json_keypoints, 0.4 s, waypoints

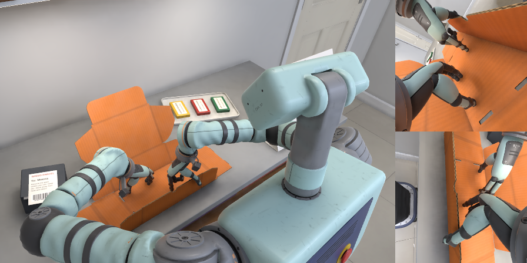R 405 -73 838, -35 -33 -88, 64 60 -48, 56, tips 14 -6 103, 12 89 104, 6 37 62. L 504 35 815, 16 0 -99, 3 100 0, 57, tips 13 -5 105, 16 -75 105, 3 -75 105. Base. Camera -118 450 1669, 54 -56 -63, -66 -75 10
{"right": {"points": [446.7, -33.3, 943.5, 380.3, -95.4, 856.3, 429.4, -49.7, 819.9], "thumb": [13.5, -6.1, 102.8], "index": [12.4, 88.9, 103.8], "middle": [5.6, 36.7, 62.0]}, "left": {"points": [484.9, 35.2, 933.5, 505.1, 73.3, 815.0, 502.4, -3.8, 814.9], "thumb": [12.6, -5.0, 104.7], "index": [16.4, -74.6, 104.7], "middle": [3.4, -75.0, 105.0]}, "base": [0.0, 0.0, 0.000]}

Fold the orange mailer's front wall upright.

{"right": {"points": [447.9, -32.6, 933.6, 380.9, -95.0, 847.3, 429.1, -50.1, 810.4], "thumb": [13.2, -4.9, 102.9], "index": [12.5, 88.9, 103.9], "middle": [5.6, 36.7, 62.1]}, "left": {"points": [471.8, 46.2, 961.1, 491.8, 88.4, 843.5, 489.3, 8.1, 841.7], "thumb": [12.5, -2.5, 104.7], "index": [17.4, -74.5, 105.8], "middle": [3.4, -75.2, 105.0]}, "base": [0.4, -0.4, 0.000]}
